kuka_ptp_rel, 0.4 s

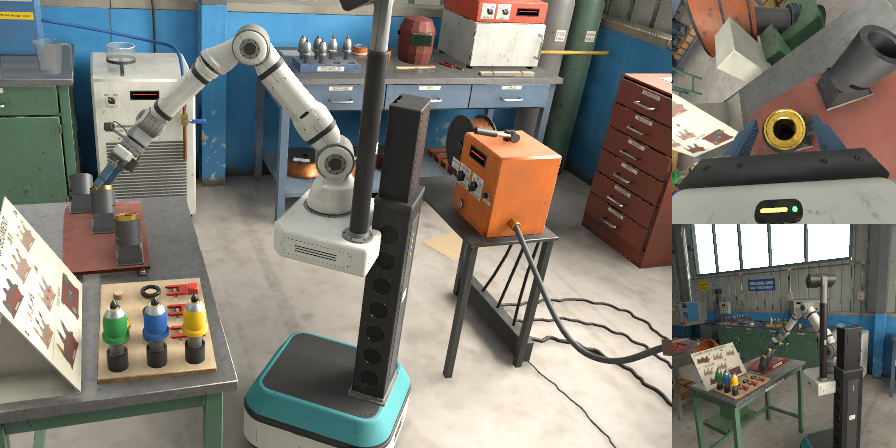R joints -21 34 103 -101 -27 -63, 637 331 163, 35 61 -71, 37 -79 -49, 76. Torso joints 486. Base. Camera -521 1813 999, 26 -85 -45, -94 -33 8

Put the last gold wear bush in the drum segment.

PTP_REL {A1 -1.25, A2 -5.15, A3 2.84, A4 -0.41, A5 2.19, A6 0.05}
